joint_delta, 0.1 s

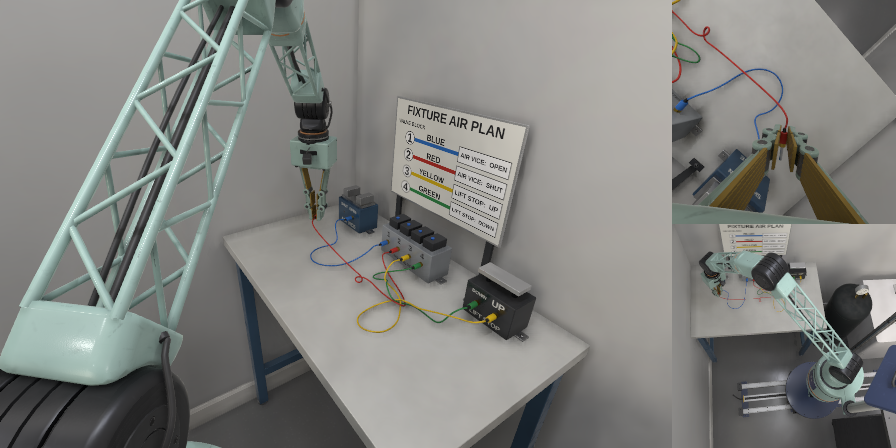R joints 42 50 81 0 48 11, 707 -611 945, 0 -1 -100, 80 60 0, 12. Torso joints 155. Camera -235 -86 1485, 74 -47 -48, -54 -84 0

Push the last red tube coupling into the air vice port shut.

R502506489502496532494
